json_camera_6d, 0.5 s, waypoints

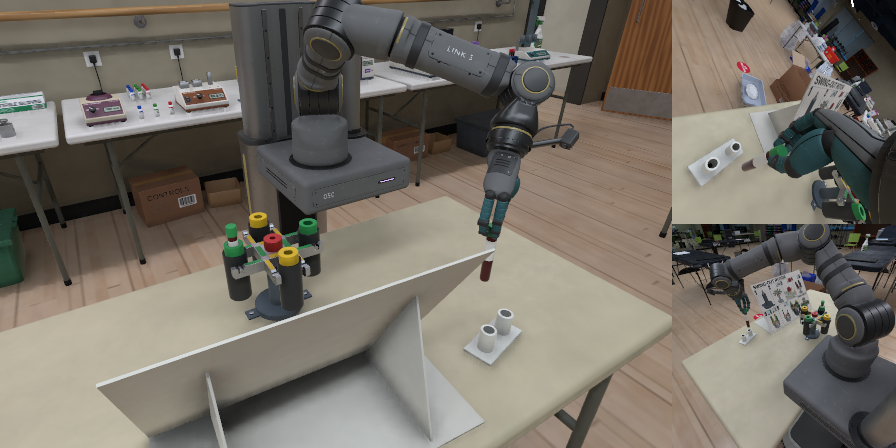R 244 6 664, 2 87 49, -55 42 -72, 10, tips 13 27 104, 18 50 105, 3 50 105. Base. Camera 542, -1 -87 -49
{"arm": {"position": [0.244, 0.006, 0.664], "rotation": [0.833, 0.256, -0.490, -0.553, 0.422, -0.719], "gripper": 0.010, "thumb": [0.013, 0.027, 0.104], "index": [0.018, 0.050, 0.105], "middle": [0.003, 0.050, 0.105]}, "base": [0.000, 0.000, 0.000]}

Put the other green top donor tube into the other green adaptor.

{"arm": {"position": [0.055, -0.067, 0.699], "rotation": [0.471, 0.430, -0.771, -0.882, 0.245, -0.402], "gripper": 0.000, "thumb": [0.014, 0.040, 0.100], "index": [0.017, 0.043, 0.103], "middle": [0.003, 0.045, 0.103]}, "base": [0.000, 0.000, 0.000]}
